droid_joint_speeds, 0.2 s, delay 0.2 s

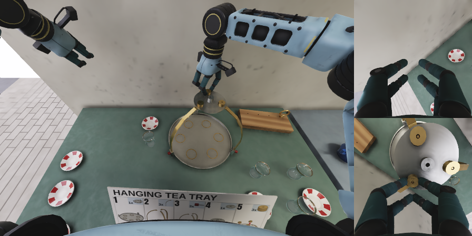R joints 112 24 -107 77 111 -87 -80, 536 -109 298, 0 0 -100, -63 77 0, 16, tips 18 -17 129, 19 16 130, -19 5 126, -19 -5 126. L joints 102 67 -78 103 77 -79 81, 579 327 409, 64 0 -77, -54 -71 -45, 21, tips 19 18 131, 19 -18 131, -19 -18 131, -19 18 131. Torso joints 681. Base. Head 0 52. Camera 129 1 634, 61 0 -79, 0 -100 0

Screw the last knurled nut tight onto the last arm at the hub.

[0.01, 0.01, -0.03, -0.02, 0.01, 0.01, 0.66, 0.99, 0.000, 0.000, 0.000, 0.000, 0.000, 0.000, 0.000, 0.000, 0.000, 0.000, 0.000, 0.000, 0.00, 0.00, 0.00, 0.00, 0.00, 0.00, 0.00, 0.82, 0.000, 0.000, 0.000, 0.000, 0.000, 0.000, 0.000, 0.000, 0.000, 0.000, 0.000, 0.000, 0.000, 0.000, 0.000, 0.00, 0.00, 0.00]
